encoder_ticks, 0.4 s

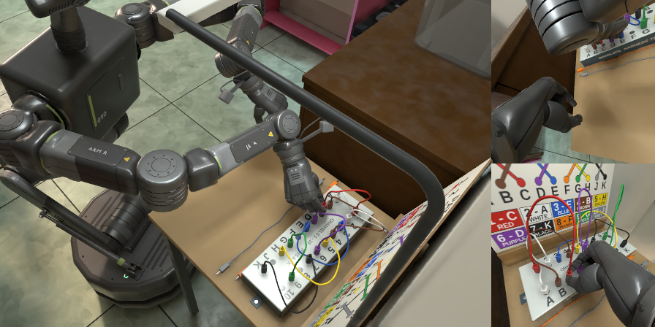R joints 98 -2 -96 61 45 -93 147, 683 2 82, 50 16 -85, 31 -95 0, 1, tips 14 35 124, 17 57 126, 7 45 62, -10 43 55, -22 42 50. L joints 102 47 -87 125 57 -87 80, 488 151 119, 0 0 -100, -100 -5 0, 9, tips 15 -30 125, 15 -63 125, 7 -44 74, -10 -40 66, -22 -39 59. Torso joints 177. Base. Camera 714 -543 900, -24 57 -79, 92 39 0
3161,2030,957,2746,2558,986,3721,1,14,35,124,17,57,126,7,45,62,-10,43,55,-22,42,50,3208,2585,1064,3466,2701,1059,2963,9,15,-30,125,15,-63,125,7,-44,74,-10,-40,66,-22,-39,59,177,0,0,2048

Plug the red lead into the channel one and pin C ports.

3149,2031,972,2746,2538,982,3716,0,16,50,120,19,40,121,7,45,63,-11,42,56,-22,42,51,3210,2584,1065,3465,2703,1059,2962,9,15,-30,125,15,-64,126,7,-44,74,-10,-40,66,-21,-39,59,175,0,0,2048
